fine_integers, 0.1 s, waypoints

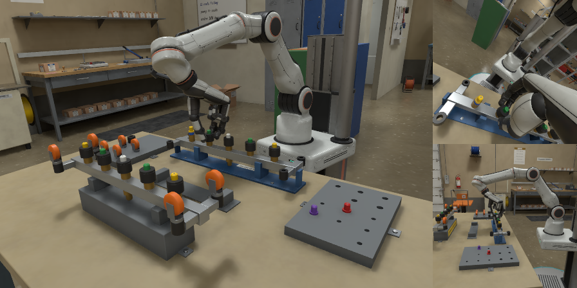R 544 42 104, -1 0 -100, -100 -5 1, 26, tips 15 43 176, 34 90 178, 10 92 179, -14 61 79, -31 60 72. Base. Camera 1085 815 402, -56 -76 -33, -79 61 -5
54373,4154,10392,22663,-21659,-90,2639,1533,4328,17577,3423,8960,17784,963,9236,17885,-1420,6108,7903,-3133,5968,7165,0,0,0

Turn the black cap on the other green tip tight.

54397,4102,10462,22714,-21697,-52,4382,1989,3409,17627,3358,9968,17784,964,9969,17782,-1417,5891,8431,-3089,5652,7691,-11,-24,0
